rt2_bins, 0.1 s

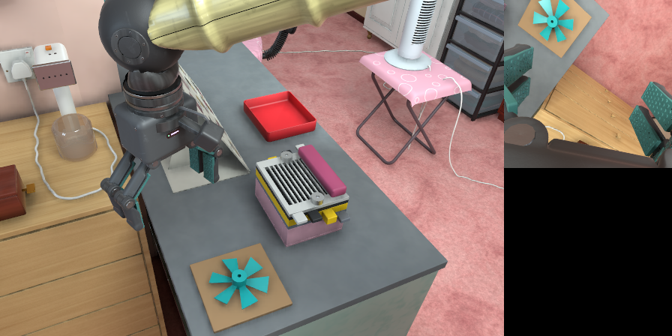R 717 168 292, 0 0 -100, 0 100 0, 112. Base. Camera 347 394 705, 52 -55 -65, -71 -70 2

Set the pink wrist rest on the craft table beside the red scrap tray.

0 128 128 128 128 128 128 0 131 128 128
